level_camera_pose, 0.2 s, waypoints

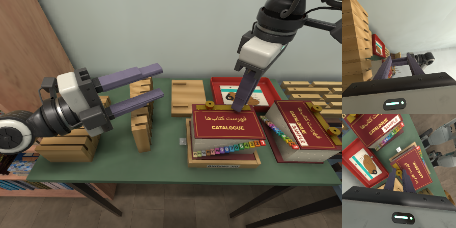R 174 291 284, 0 100 0, -67 0 -74, 22. L -32 224 278, 87 0 49, 0 -100 0, 56. Base. Head 0 50. Camera 421, 0 76 64, 100 0 0
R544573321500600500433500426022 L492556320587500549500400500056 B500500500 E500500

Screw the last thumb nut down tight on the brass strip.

R543574321500600500441500420000
